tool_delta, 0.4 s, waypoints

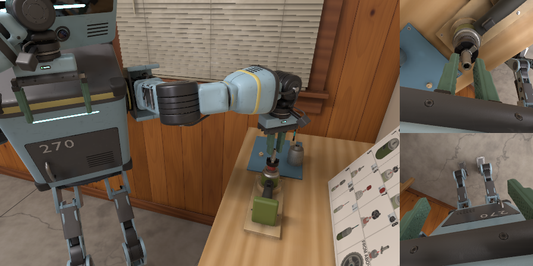R -317 245 550, 0 100 0, -92 0 -40, 110. L 227 449 706, 0 100 0, -95 0 -32, 22. Base. Camera 615, -1 48 88, 100 1 0

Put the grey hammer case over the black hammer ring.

R500500500 L481467470500500488508 B500500500
